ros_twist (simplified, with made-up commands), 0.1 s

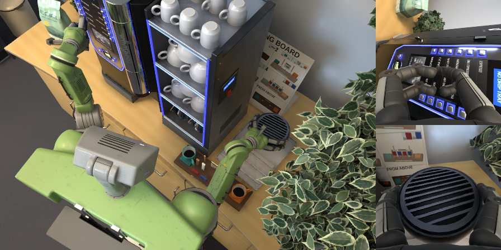R 624 -280 142, 83 -30 -47, -34 -94 0, 126, tips 17 -79 143, 18 81 141, -18 86 139, -18 -83 140. L 488 479 519, 80 43 -41, 40 11 91, 0, tips 0 0 147, 18 -11 108, -18 -11 108, -18 11 108. Base. Camera -109 -300 1493, 39 23 -89, 48 -88 -2

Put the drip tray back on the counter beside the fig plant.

right_twist: {linear: {x: 0.128, y: -0.119, z: -0.054}, angular: {x: 0.00, y: -0.02, z: 0.04}}
right_gripper: {position: 0.126}
right_thumb: {thumb_x: 0.000, thumb_y: 0.000, thumb_z: 0.000}
right_index: {index_x: 0.000, index_y: 0.000, index_z: 0.000}
right_middle: {middle_x: 0.000, middle_y: 0.000, middle_z: 0.000}
right_ring: {ring_x: 0.000, ring_y: 0.000, ring_z: 0.000}
left_twist: {linear: {x: 0.000, y: 0.000, z: 0.000}, angular: {x: 0.00, y: 0.00, z: 0.00}}
left_gripper: {position: 0.000}
left_thumb: {thumb_x: 0.000, thumb_y: 0.000, thumb_z: 0.000}
left_index: {index_x: 0.000, index_y: 0.000, index_z: 0.000}
left_middle: {middle_x: 0.000, middle_y: 0.000, middle_z: 0.000}
left_ring: {ring_x: 0.000, ring_y: 0.000, ring_z: 0.000}
cmd_vel: {linear: {x: 0.000, y: 0.000}, angular: {z: 0.00}}
